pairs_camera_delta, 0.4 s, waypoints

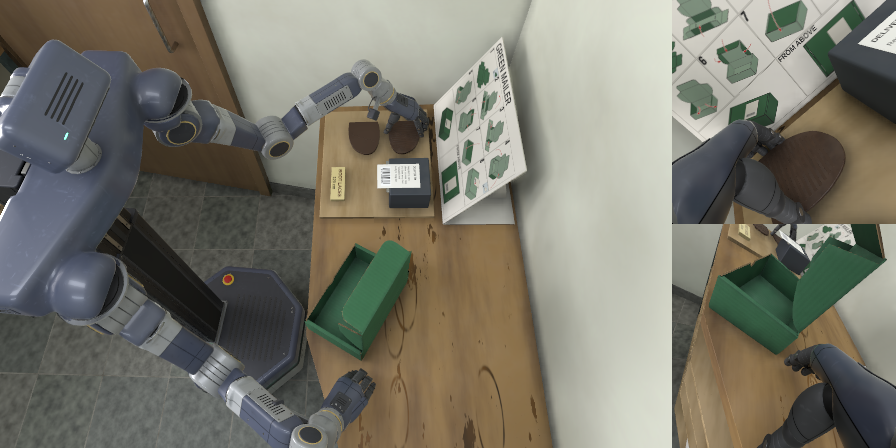R 19 392 1052, 11 41 90, 53 -79 30, 96, tips 15 -13 123, 21 106 124, 4 107 125, -13 107 121, -28 103 103. L 205 -279 1402, 7 46 89, -99 -8 12, 91, tips 15 5 125, 21 -100 126, 4 -101 126, -13 -99 121, -28 -99 105. Base. Camera 2022, -8 -46 -89

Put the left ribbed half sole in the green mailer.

R: position x=+0 y=+0 z=+0 grip=-1 thumb thumb_x=+0 thumb_y=+0 thumb_z=+0 index index_x=+0 index_y=+0 index_z=+0 middle middle_x=+0 middle_y=+0 middle_z=+0 ring ring_x=+0 ring_y=+0 ring_z=+0 little little_x=+0 little_y=+2 little_z=-1 | L: position x=-1 y=-9 z=-16 rotation rx=+0.0 ry=+0.0 rz=+0.0 grip=-19 thumb thumb_x=+1 thumb_y=-20 thumb_z=+2 index index_x=+0 index_y=+11 index_z=+2 middle middle_x=+0 middle_y=+5 middle_z=+0 ring ring_x=+0 ring_y=+4 ring_z=+1 little little_x=+0 little_y=+1 little_z=+1 | base forward=+0 left=+0 turn_left=+0.0
